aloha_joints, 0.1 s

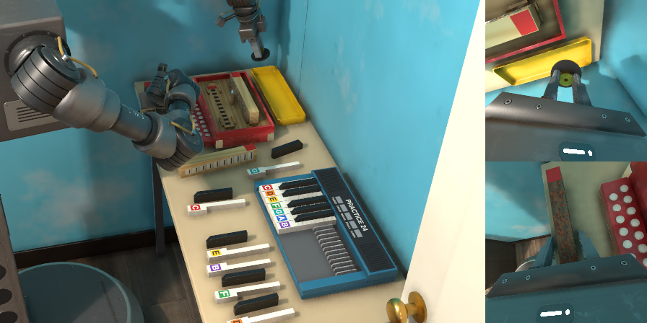R joints 45 -2 -73 80 -49 -33 -126, 423 201 31, 9 64 -77, 99 -14 0, 46. L joints 91 8 -128 37 -49 18 95, 771 248 138, 32 0 -95, 57 80 19, 25. Torso joints 757. Base. Camera -70 -1461 1223, 33 71 -62, 92 -40 4
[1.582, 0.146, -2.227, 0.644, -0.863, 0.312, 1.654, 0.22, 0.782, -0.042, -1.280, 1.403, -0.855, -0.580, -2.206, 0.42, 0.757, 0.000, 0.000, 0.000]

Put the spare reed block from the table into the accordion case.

[1.583, 0.147, -2.226, 0.648, -0.863, 0.310, 1.654, 0.00, 0.797, -0.034, -1.263, 1.450, -0.902, -0.597, -2.154, 0.42, 0.757, 0.000, 0.000, 0.000]
